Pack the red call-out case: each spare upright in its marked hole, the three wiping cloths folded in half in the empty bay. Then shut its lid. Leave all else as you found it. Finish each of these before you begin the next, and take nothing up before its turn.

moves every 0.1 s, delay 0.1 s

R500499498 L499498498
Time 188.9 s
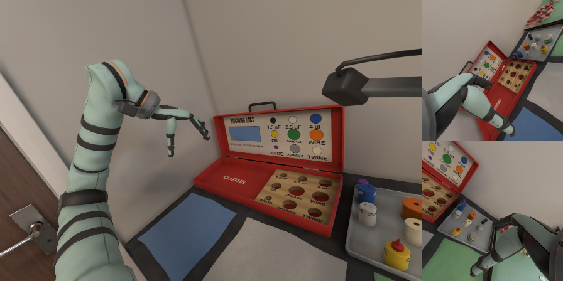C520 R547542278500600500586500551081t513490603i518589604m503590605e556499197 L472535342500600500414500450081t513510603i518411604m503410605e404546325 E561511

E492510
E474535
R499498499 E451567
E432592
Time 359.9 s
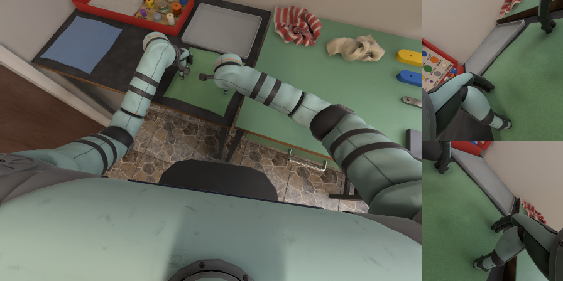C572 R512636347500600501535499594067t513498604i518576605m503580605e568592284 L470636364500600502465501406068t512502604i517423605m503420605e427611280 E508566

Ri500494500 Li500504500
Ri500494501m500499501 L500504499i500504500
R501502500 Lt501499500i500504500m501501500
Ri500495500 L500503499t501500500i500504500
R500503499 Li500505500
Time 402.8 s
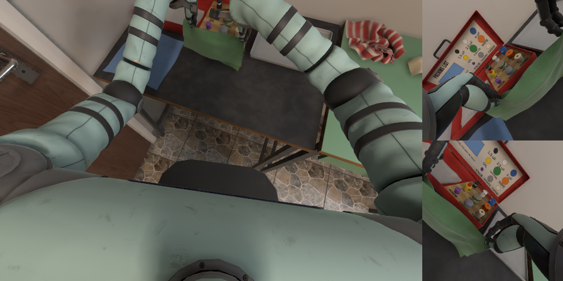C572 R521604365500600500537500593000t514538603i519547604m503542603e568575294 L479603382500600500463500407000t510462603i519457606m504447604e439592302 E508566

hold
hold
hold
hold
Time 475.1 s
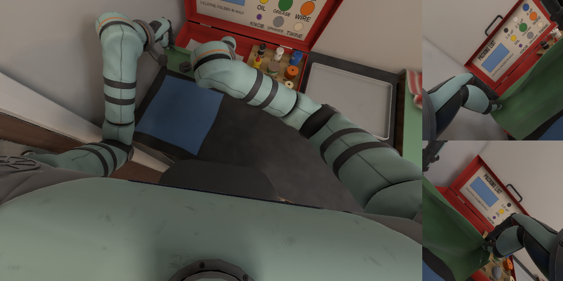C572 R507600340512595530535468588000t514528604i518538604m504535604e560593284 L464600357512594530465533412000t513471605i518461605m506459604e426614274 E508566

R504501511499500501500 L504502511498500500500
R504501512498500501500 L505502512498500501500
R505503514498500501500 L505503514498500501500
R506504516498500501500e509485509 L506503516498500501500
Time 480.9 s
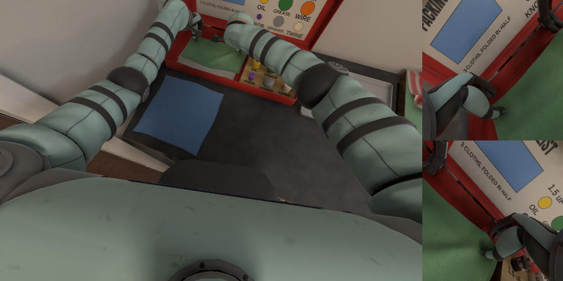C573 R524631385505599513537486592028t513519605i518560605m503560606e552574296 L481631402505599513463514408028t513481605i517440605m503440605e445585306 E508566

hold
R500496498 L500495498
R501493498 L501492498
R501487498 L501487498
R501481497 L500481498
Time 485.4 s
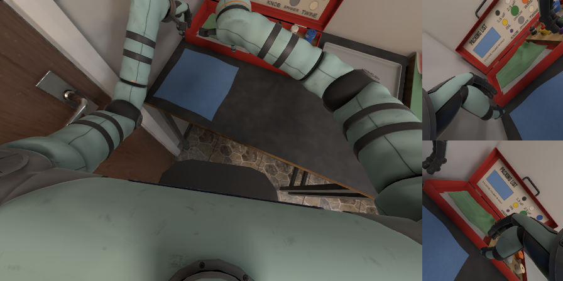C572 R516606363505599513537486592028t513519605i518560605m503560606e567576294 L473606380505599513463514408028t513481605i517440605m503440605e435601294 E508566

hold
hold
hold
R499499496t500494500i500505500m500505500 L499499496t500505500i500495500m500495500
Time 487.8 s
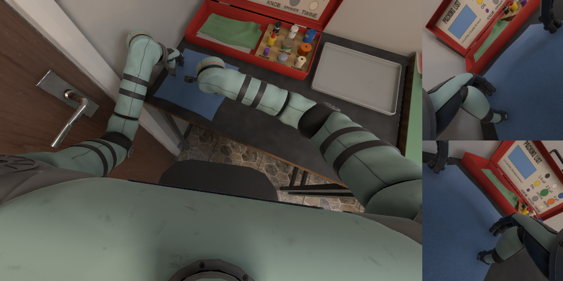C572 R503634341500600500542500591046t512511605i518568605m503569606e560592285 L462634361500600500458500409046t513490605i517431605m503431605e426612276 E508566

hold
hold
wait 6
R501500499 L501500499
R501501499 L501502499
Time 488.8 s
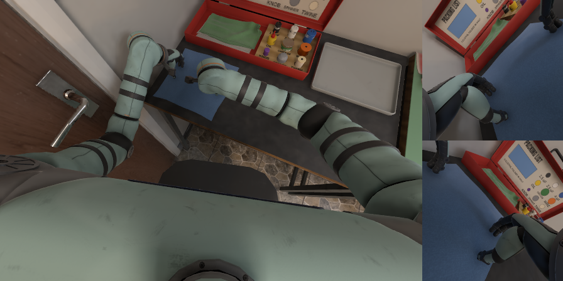C572 R503634341500600500542500591046t512511605i518568605m503569606e560592284 L461634361500600500458500409046t513490605i517431605m503431605e426613276 E508566

R500501499 L500502499
R500501499 L500502499
R500502499
Rt500499500m500499500
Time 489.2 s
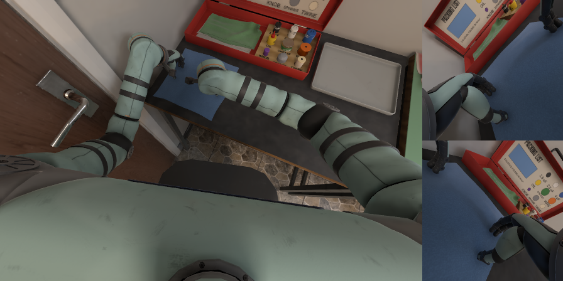C572 R503635341500600501542499591046t512511605i518568605m503569605e560593285 L462635362500600500458500409046t513490605i517431605m503431605e426613276 E508566

hold
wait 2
R501502500t500505500i500495500m500495500 Lt500494500i500505500m500505500
R501502501 L501501501
R501502502i500495500 L501501502i500505500
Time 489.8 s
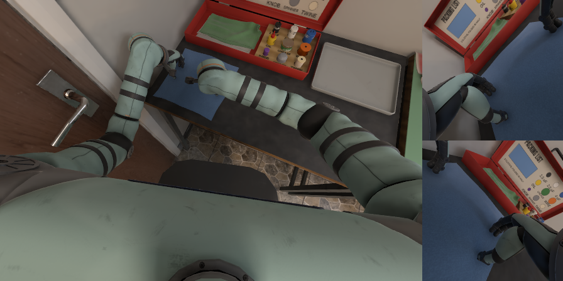C572 R503635342500600500542500591045t512510605i518567605m503569605e560592285 L462635362500600500458500409045t513490605i517432605m503432605e426613276 E508566

R502502502t501500500i500496500m500495500 L501501502t500495500i500505500m500505500
R502502502i500496500m501495500 L501502502t500495500i500505500m500505500
R502501503i500496500m501495500 L502502502i500505500m500505500
R502501503t500501500i500496500m500495500 L502501503t500499499i500505500m500505500
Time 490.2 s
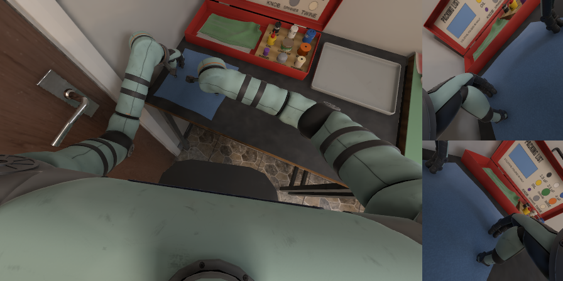C572 R504635343500600500542500591043t512507605i518561605m503565605e560592286 L462635363500600500458500409039t512489605i517438605m503436605e426612278 E508566

R502502502t500501500i500496500m500495500 L501502503i500505500m500505500
R502502502t500501500i500496500m500496500 L501502502i500505500m500505500
R502502502i500496500m500496500 L501501502i500505500m500504500
R502501502t500502500i500497500m500496500 L501501502i500505500m500504500
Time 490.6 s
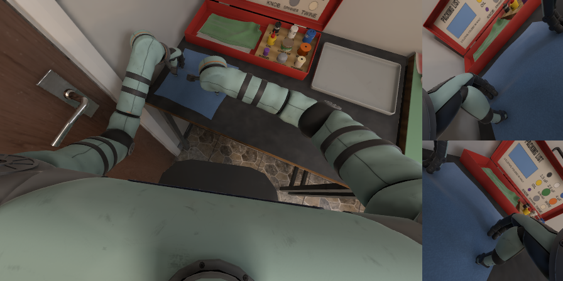C572 R504635344500600500542500591040t512505604i518556605m503559605e560591286 L463635365500600500458500409033t512489604i517444605m503442605e427612279 E508566

R502502502i500497500m500496500 L501502502i500505500m500504500
R502502502i500497500m500496500 L501501501i500505500m500504500
R502501502i500497501m500496501 L501501501i500505500m500504500
R502501503t501503500m500496501 L501502502i500506500m500504501
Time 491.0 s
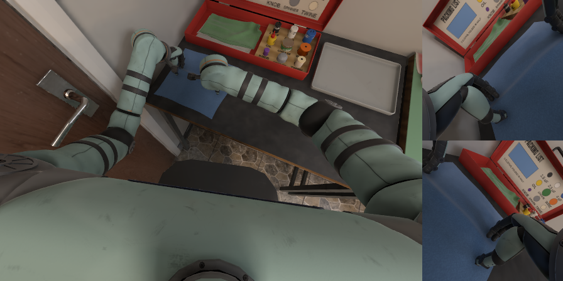C572 R505636345500600500542500591037t512503604i518551605m503554605e560591286 L463635366500600500458500409027t512488604i517450605m503447605e427611280 E508566

R502502503i500497500m500496500 L501502502i500506500m500504501
Ri500497500m500496500 L501502501i500506499m500504500
Ri500497501m500496501 Li500506499m500505500
Li500506498m500505500
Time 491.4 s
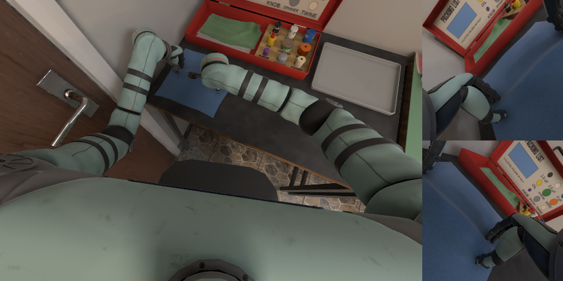C572 R505636346500600500542500591031t512503604i518545604m503549605e560590287 L464635367500600500458500409021t512488604i517456606m503452605e428611281 E508566

Ri500497500m500496500 Lt500497500i500504499m500501500
R500502498i500496499m500501500 Lt501484498i499506497m500504498
Ri500496499 Lt502472493i498513493m501508495
Rt500507500i500499500m501500500 Lt500497501i501498501m500500501
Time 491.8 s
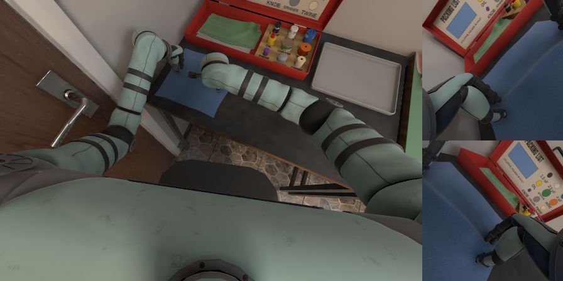C572 R506635347500600501542499591026t513505604i518542605m503547605e560590286 L464635367500600500458500409012t513483604i517462604m503454605e428611280 E508566

Rt501519499i499493497m501495499 Lt500500501i501494503m500498501
Rt502532494i498484492m501490496 Lt501489498i499504499m500502500
Rt503539488i497479488m500487494 Lt503476490i497516491m500508496
Rt503533488m500489495 Lt504472487i498519489m501510495
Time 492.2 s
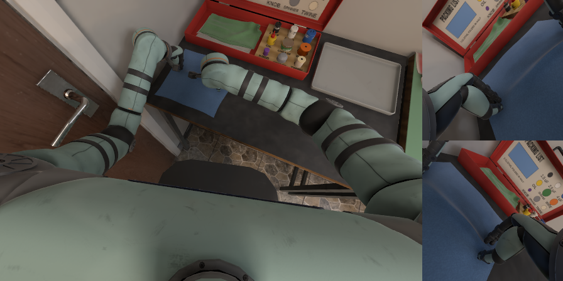C572 R505635346500600500542500591009t513516604i517534602m504542604e560590287 L464636367500600500458500409000t513473603i517463604m504457604e428611281 E508566

Rt503528489i498486491m501493498
Rt503531488m501494500 Lt504474487i497518488m502509496
Lt504474487m502510496
Rt503532487m500496499 Lt505474487
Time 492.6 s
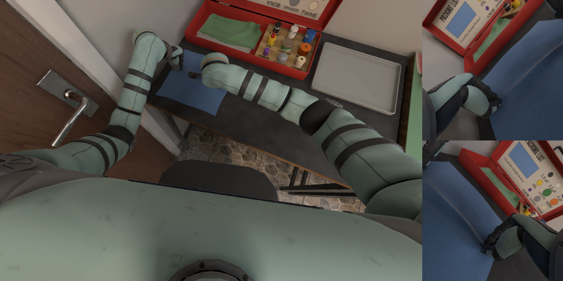C572 R505636346500600500542500591000t513522604i517532601m504532600e560590286 L464636367500600500458500409000t512468602i517465603m503460603e428611281 E508566

Rt504532486 Lt506476488i497517489m500509496
Rm501495498
hold
R501500500t503531486i498486491m500496497 Li497516490m501508495
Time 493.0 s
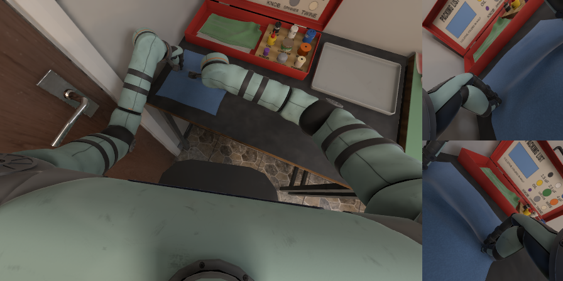C572 R505636346500600500542500591000t513523604i517533602m504532602e560590286 L464636367500600500458500409000t511465601i517465603m504463604e428611281 E508566

R501497500t502520493i500499499m499508502 L500497499t504491496i499502498m500496500
R500495499t500499500i501525505m499522504 L500494499t502515503i501479504m498474504
R500494498500500500500t499485501i502536504m499535504 L500493499t502530503i501464502m500467502
R500494498t500479501i500530501m500527502 L500494498t502530503i501471501m500471500
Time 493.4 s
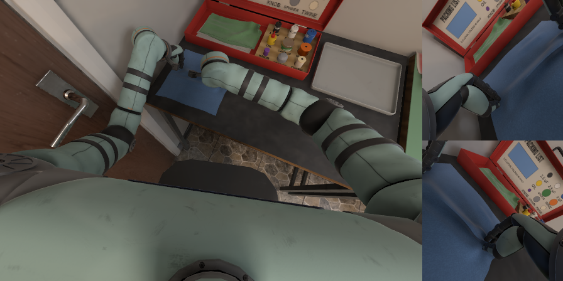C573 R505634346500600500542500591007t513527603i518546606m503546605e560590286 L464635366500600500458500409007t512470603i517453606m503448606e428610280 E508566

R500496497t500485501i499518499m500517500 L500496497i500479499m501484498
R499498497m500508500 L500497497
R499499497m500504500 L499498497
R500498496i500501500 L499498496
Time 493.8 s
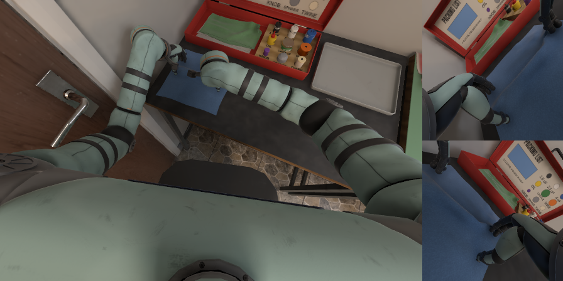C572 R505634346500600500542500591049t513508605i518570606m503570606e560590286 L463633366500600500458500409057t513495605i518426606m503426605e428611280 E508566

R500498496 L499498496
R499499496 L499498496
R499499496 L499498496
R499498496 L499498496
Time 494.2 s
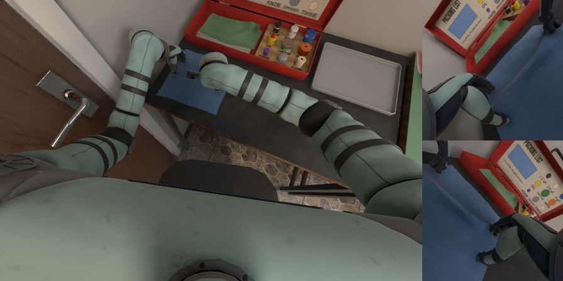C572 R505634344500600500542500591050t513508605i518571606m503571606e560591285 L463633364500600500458500409058t513496605i518425606m503426605e427611279 E508566

L500498496
R500499497 L500498496
R500499496 L499498497
R499499496 L499499497
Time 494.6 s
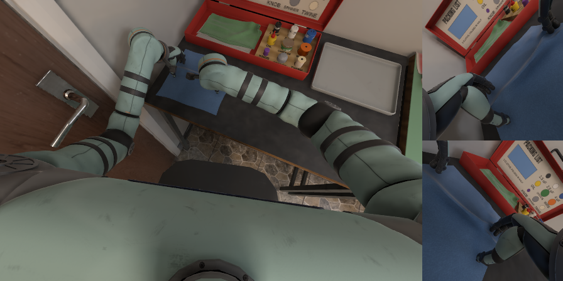C572 R504633343500600500542500591050t513508605i518571606m503571606e560592285 L462633363500600500458500409058t513496605i518425606m503426605e427612278 E508566

R500500497 L500500497
R501502499 L500502498
R501503499 L501503499
R500502499 L501503499
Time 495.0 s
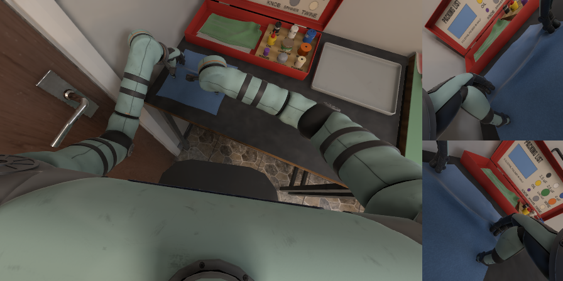C572 R504635343500600500542500591050t513508605i518571606m503571606e560592285 L462634363500600500458500409058t513496605i518425606m503426605e426612277 E508566

R500501499
L500499499
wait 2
Rm501500500
R501500499 L501499499
R501501499 L501500499
R500501499 L500501499
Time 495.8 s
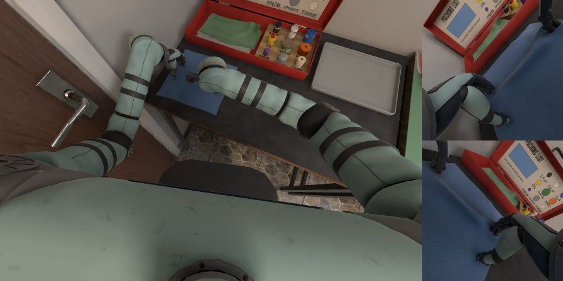C572 R504635343500600500542500591050t513508605i518571606m503570605e560592285 L462635363500600500458500409058t513496605i518425606m503426605e426612277 E508566

R500502499t500503500i500498500m500499500
Rt500507500i500496500m500497500 Lm500500501
Rt500511499i500493500m500496500 L500501500
L500502500
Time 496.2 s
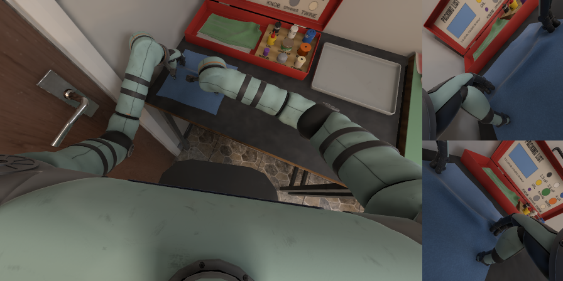C572 R504635343500600500542500591049t513508605i518570606m503570605e560592285 L462635363500600500458500409058t513496605i518425605m503425605e426612277 E508566

Rt500508499m500496499
Ri500495499m500495499 L500502499m500501501
Rt500501500m500496500 Lt500495500i500503500m500502500
Ri500496500 Lt500490500i500506500m500503500
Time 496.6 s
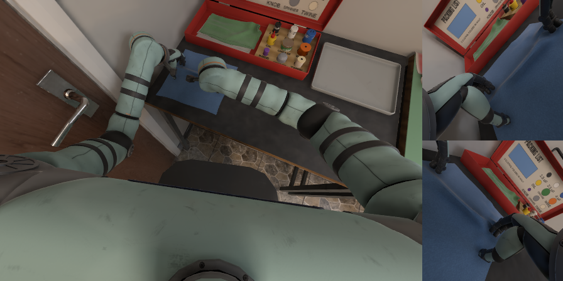C572 R504635343500600501542499591039t513515604i518568605m503566604e560592285 L462635363500600501458501409059t513496605i518425605m503426605e426612277 E508566

Rm500498501 Lt500489500i500506500m500504500
Rt500499500 Lt500491500
Lt500494500m500505500
Rm500498500
Lt500497500i500501500
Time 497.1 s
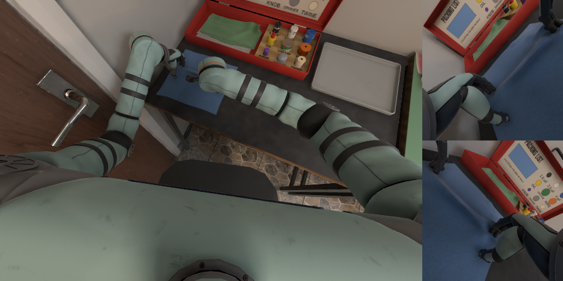C572 R504635343500600501542499591038t513515604i518565606m503565605e560592285 L462635363500600500458500409053t513493605i518430605m503426605e426612277 E508566

R500499499500500500500 Li499500500m500504500
Rt500499500i500500499m500500501 Lt500498500i500499500
R500498498t500496500i500503499m500503500 Lt500499500m500503500
R500494498499500500500t500495500i500505500m500505500
R501491500m500505500
R501490502t500497500m500503500 Lt500499500
